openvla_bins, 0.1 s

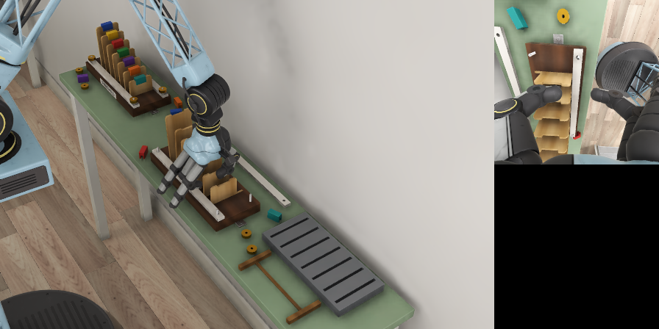R -99 44 1762, -2 74 67, -81 38 -44, 45, tips 0 -35 158, 30 124 157, 0 33 160, -30 124 157. Base. Camera 1284, 0 -77 -63

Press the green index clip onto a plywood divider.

124 116 134 127 119 122 74 128 128 128 128 128 128 128 128 128 128 128 128 128 128 128
